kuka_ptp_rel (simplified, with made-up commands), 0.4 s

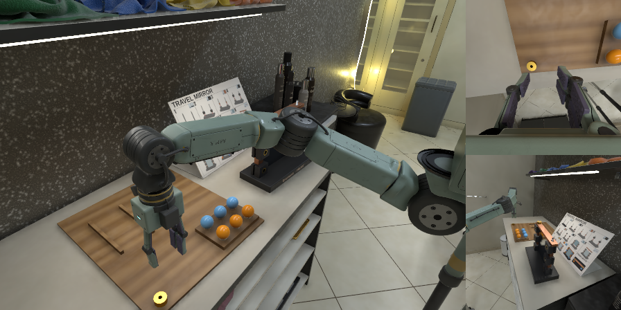R joints -9 109 -89 66 -72 99 86, 664 427 133, -1 0 -100, -16 -99 1, 50. Torso joints 618. Base. Camera 295 705 625, 50 -71 -50, -81 -59 1

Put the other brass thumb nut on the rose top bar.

PTP_REL {A1 -4.56, A2 -3.79, A3 -2.75, A4 -2.43, A5 -2.98, A6 -3.25, A7 -3.99}
